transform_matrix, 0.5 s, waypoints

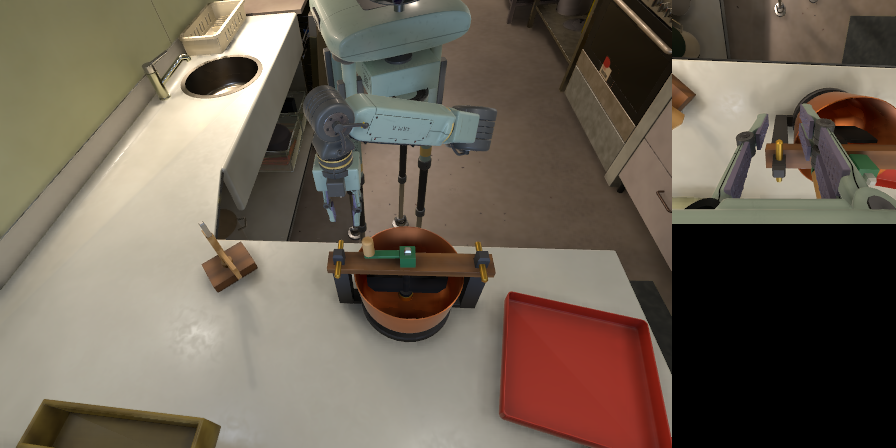R 622 -273 1107, 0 0 -100, 29 96 1, 40. Base. Camera 1110 -326 1672, -63 4 -77, 21 97 -12
matrix: -0.957 0.290 0.005 0.622 0.290 0.957 0.005 -0.273 -0.003 0.006 -1.000 1.107; gripper: 0.040
base: 0.000 0.000 0.000

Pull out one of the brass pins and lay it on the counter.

matrix: -0.955 0.298 0.000 0.669 0.298 0.955 -0.004 -0.296 -0.001 -0.003 -1.000 1.086; gripper: 0.028
